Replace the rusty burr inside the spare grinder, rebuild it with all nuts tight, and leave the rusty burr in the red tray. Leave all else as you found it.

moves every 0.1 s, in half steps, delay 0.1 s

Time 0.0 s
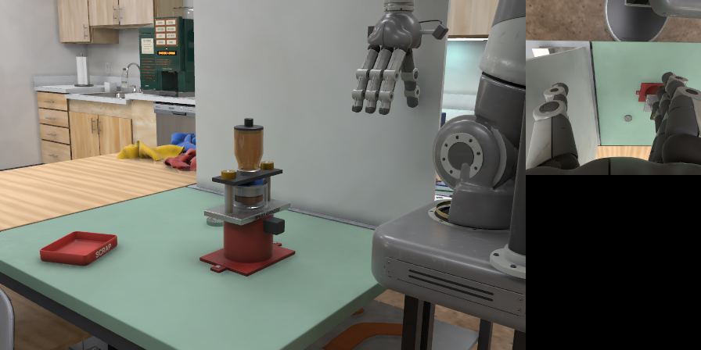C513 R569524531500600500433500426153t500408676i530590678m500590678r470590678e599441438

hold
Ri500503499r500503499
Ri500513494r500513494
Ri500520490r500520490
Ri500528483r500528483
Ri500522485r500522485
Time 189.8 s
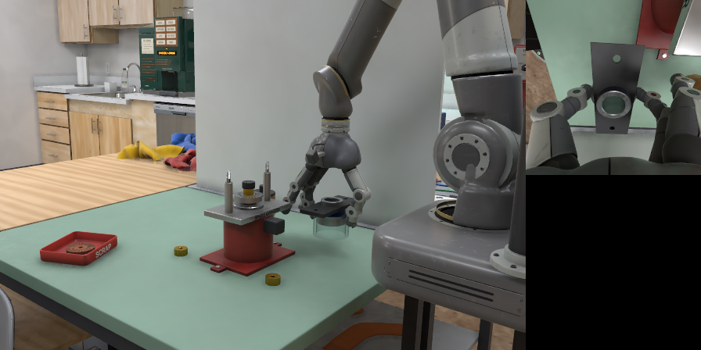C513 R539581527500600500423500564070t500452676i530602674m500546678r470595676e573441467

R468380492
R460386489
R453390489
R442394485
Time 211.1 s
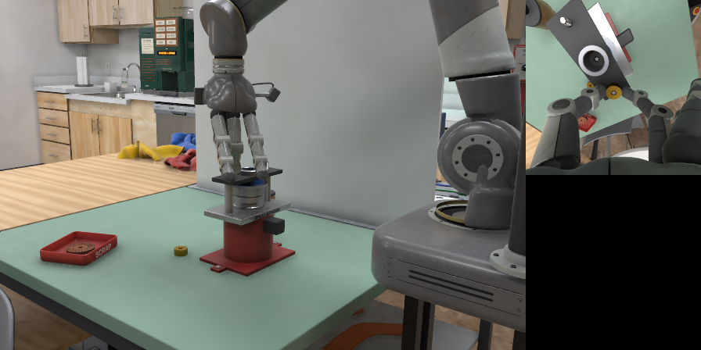C513 R485554504500600500529500404025t500476676i530624657m500524678r470625657e564443463

Rt500521491i500493506m500467485r500493506
Ri500492506m500469486r500492506
Rt500521492i500492506m500468486r500492506
R500498500500502500500i500492506m500469486r500492506
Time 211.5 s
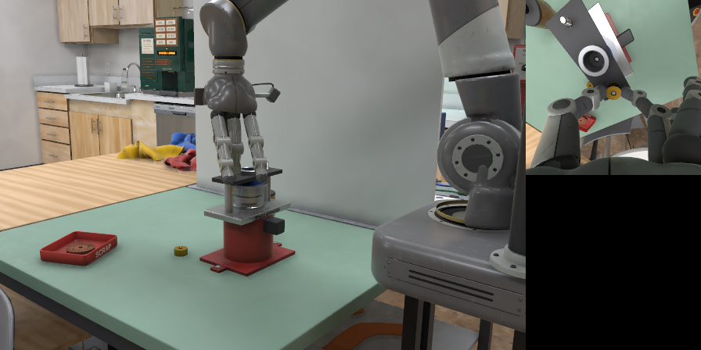C513 R485554504500600500529500404021t500477675i530616664m500522677r470616664e564443463

R500498500500530500500i500492505r500492505
R500498500500570500500t500519492i500492505m500471487r500492505
R500498500500592500500i500492505r500492505
R498498501500596500500t500519493i500492505r500492505
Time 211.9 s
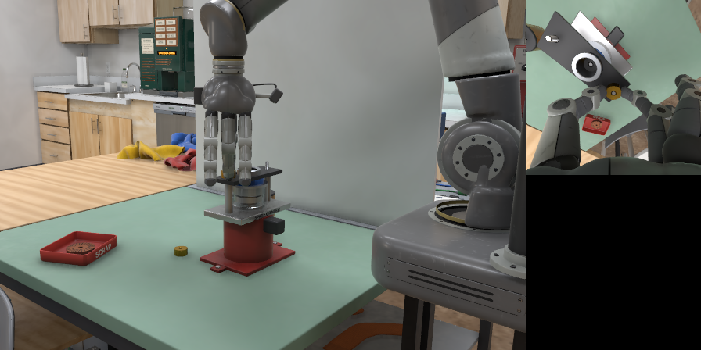C513 R485554504500600500494500400021t500477675i530607670m500522677r470607670e564443463

R498498501500596500500i500492504r500492505
R500498500500596500500
R500498500500598500500i500495502r500497501
R498498501500598500500i500496502m500472488
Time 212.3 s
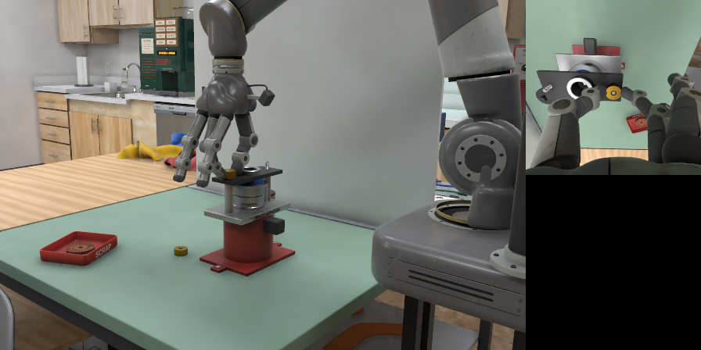C513 R485554504500600500428500430021t500477675i530598675m500522677r470599675e563443462

R498498501500596500500
R499498503501596502500t500519493r500497501
R499498503501598502500
R501498502500598500500t500518493m500474489
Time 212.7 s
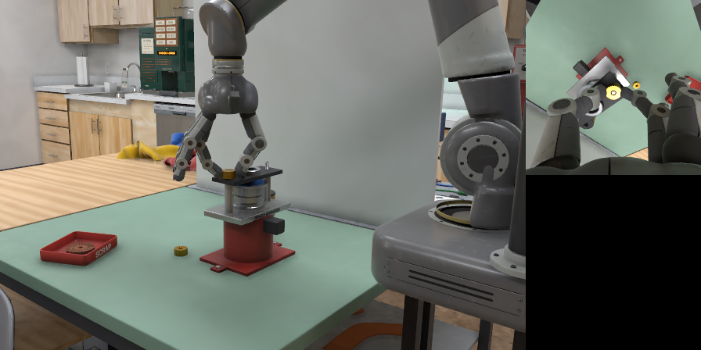C513 R485554504500600500400500498022t500477675i530595676m500521677r470596676e563443461

R499498503500596500500
R499498503500596500500
R501498502501598502500
R501498502501598502500
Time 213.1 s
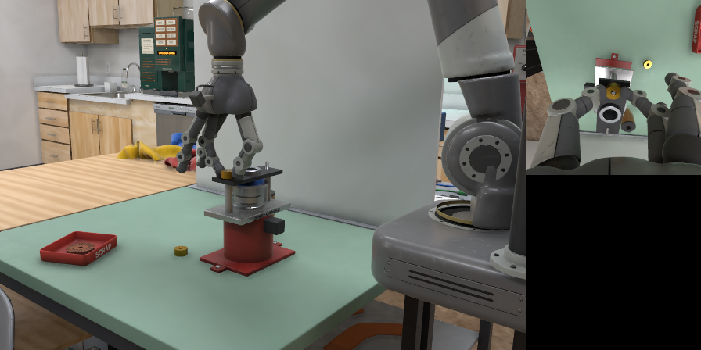C513 R484554504501600500425500566022t500477675i530594676m500521677r470595676e562443461

R501498502500596500500t500514495m500478492
R501498502500596500500t500505498m500491497
R501498502500598500500t500499500m500501500
R501498502500574500500t500498500m500502500
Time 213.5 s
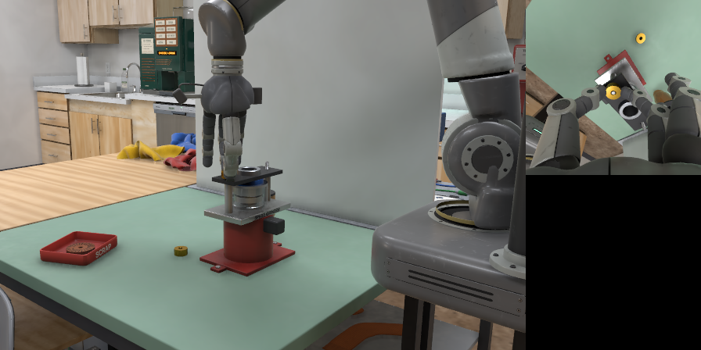C513 R484554504500600500490500600023t500476676i530594676m500522678r470595676e562443460

Rt500497500m500503500
R500498500501480502500t500498500m500503500
R500500500500434500500
R502500499500410500500t500499500
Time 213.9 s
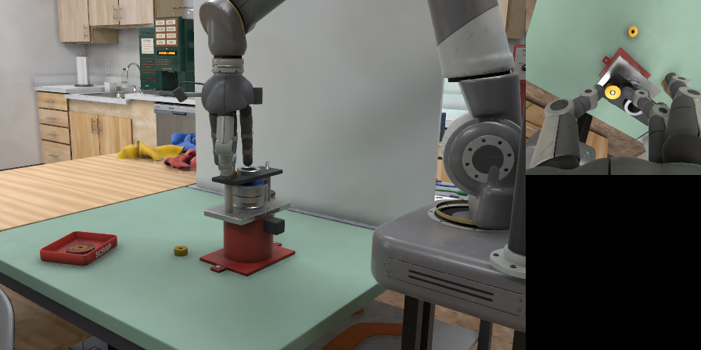C513 R484554504500600500499500600030t500472676i530594676m500525678r470595676e562443460

R500500500500404500500t500498500i500511494m500501500r500511494
R500500500500404500500i500517491m500501500r500519489
R500500500500404500500i500517490m500501500r500520488
R500500500500404500500i500516489m500501500r500518488
